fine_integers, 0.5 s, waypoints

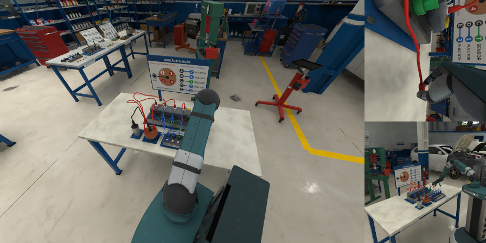R 186 -666 867, -39 -54 -74, 81 -59 0, 3, tips 15 34 125, 16 60 126, 7 45 63. Base. Head -57 46. Camera -16 105 1627, 38 -59 -71, -84 -54 0
18581,-66629,86749,23734,12064,-9103,331,1484,3389,12455,1607,5950,12607,695,4490,6265,0,0,0,-10005,7955

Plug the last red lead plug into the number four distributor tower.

18484,-66680,87024,23760,12071,-9109,44,1591,4229,12216,1743,4975,12308,692,4497,6263,2,0,1,-10002,7956
